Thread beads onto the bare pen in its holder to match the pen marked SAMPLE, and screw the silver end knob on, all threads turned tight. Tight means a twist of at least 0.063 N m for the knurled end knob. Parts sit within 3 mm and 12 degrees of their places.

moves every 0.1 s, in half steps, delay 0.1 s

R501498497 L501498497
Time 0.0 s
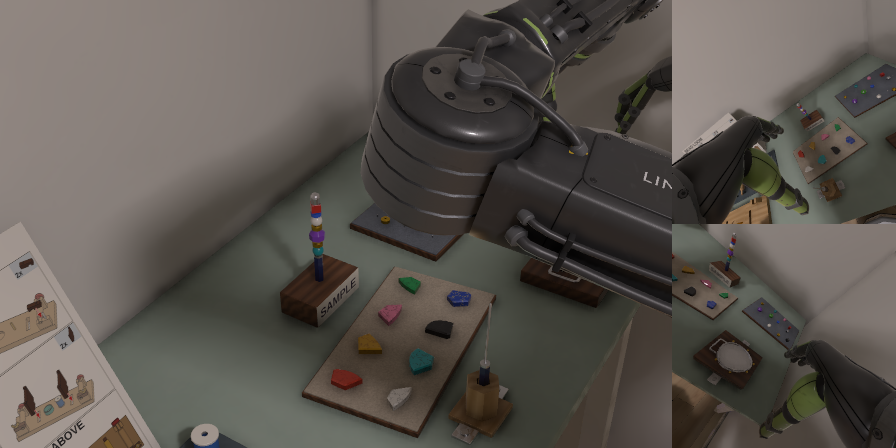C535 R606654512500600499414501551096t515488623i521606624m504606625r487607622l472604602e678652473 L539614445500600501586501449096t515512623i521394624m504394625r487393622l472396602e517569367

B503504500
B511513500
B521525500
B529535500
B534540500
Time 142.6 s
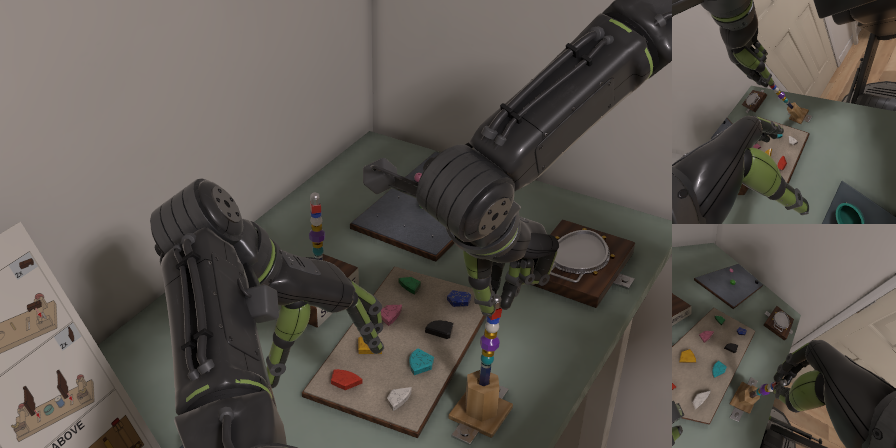C535 R538656435500600500557500582004t516538624i524555624m506558625r490542558l479541553e586578446 L494663423501600500410501456096t515512623i521394624m504394625r487393622l472396602e489630346

R504500502499412503500t499492501i500506501e541484526
R503498501501398502500t500497500m500502500r500500502
R503496501501392502500i499500500r500500502l500500501
R503498501498390501500t500501500e576512563
R503498501498390501500t500501500r500500502
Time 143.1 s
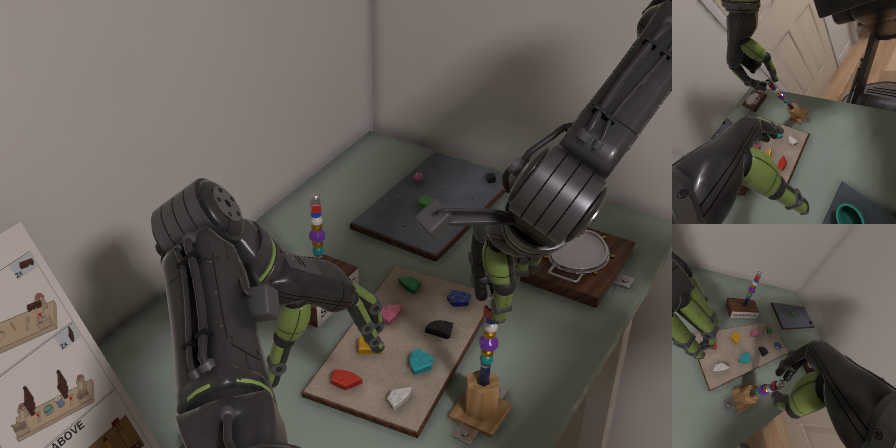C535 R538656435500600499478501598021t515528624i524565626m506565625r490541563l478540559e598575455 L494663423501600500410501456096t515512623i521394624m504394625r487393622l472396602e490630346

R503498501499392503500e589536572
R502498499499394503500r500499501
R502498499499398503500r500499501
R500496500499408503500e565548542
R501496502498418501500
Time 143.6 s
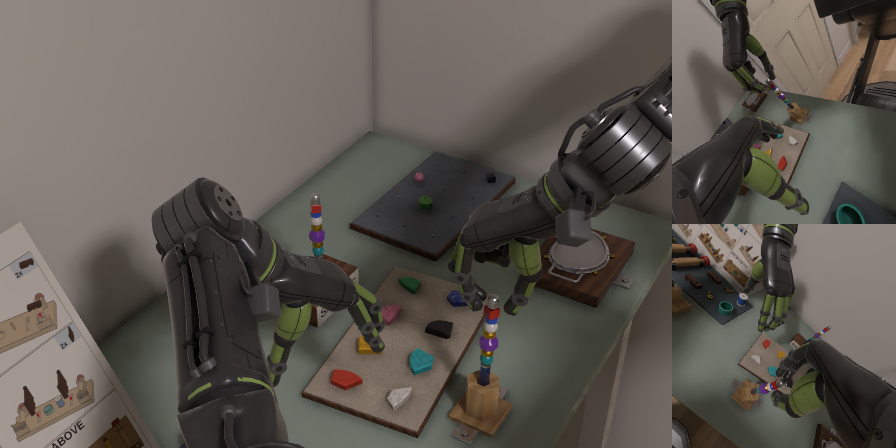C535 R539656435501600500406501533020t515529624i523564625m507565625r490540566l478539560e620585472 L494663423501600500410501456096t515512623i521394624m504394625r487393622l472396602e490630346

R500496500500424500500
R499498498498426501500e514560529
R500498500498426501500e499582532
R501498502501426502500e487586527
R501498502501420502500
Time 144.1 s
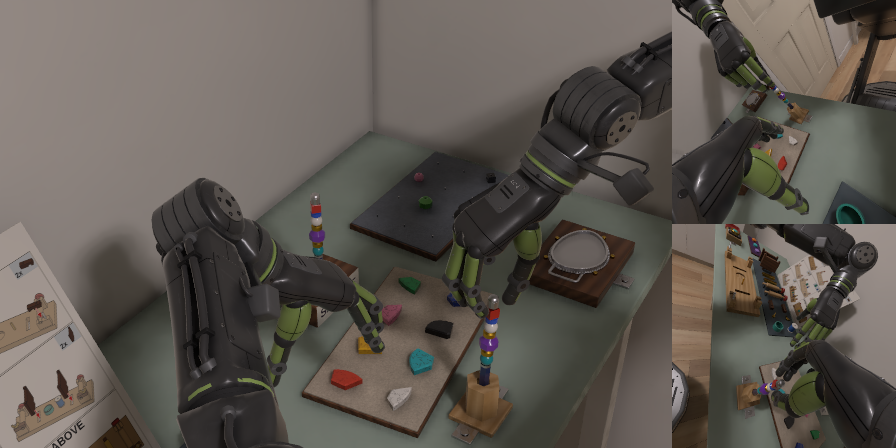C535 R538656435501600500410501456020t515529624i523564625m506565625r490540566l478539560e626605481 L494663423501600500410501456096t515512623i521394624m504394625r487393622l472396602e490630346

R500498500500412500500
R499498498500404500500
R500500496501396502500e420530487
R500500496501390502500
R499498498500388500500e402510465
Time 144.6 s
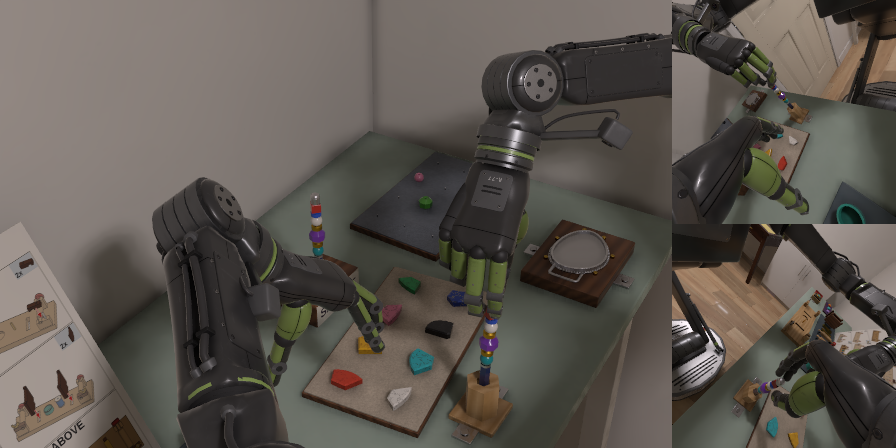C535 R538656435500600501477501403020t515529624i523564625m507565625r490540566l478539560e609615480 L494663423501600500410501456096t515512623i521394624m504394625r487393622l472396602e490630346

R499498498500390500500
R501498497503390501500
R502500499503402501500e426496455
R502500499503420501500e446478461
R502498499503450501500
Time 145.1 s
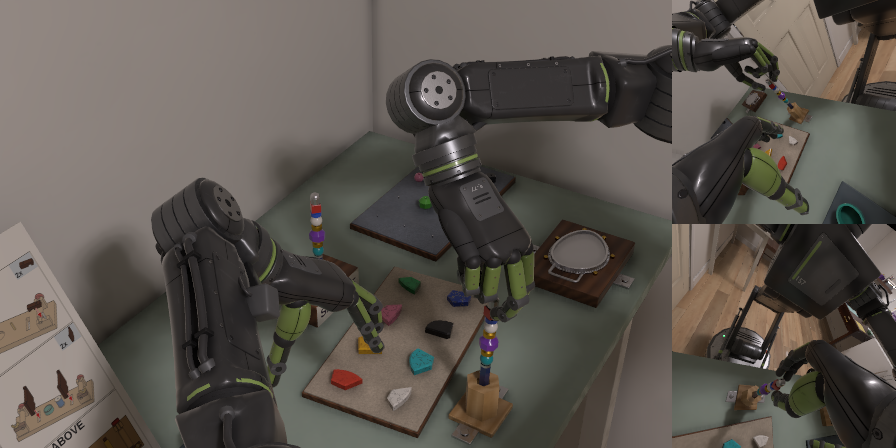C535 R538656435500600499562500421020t515529624i523564625m507565625r490540566l478539560e591616471 L494663423501600500410501456096t515512623i521394624m504394625r487393622l472396602e489630346

Re487486487
hold
hold
Rt500502500i500498500m500498500
Rt500505500i500495500m500495500
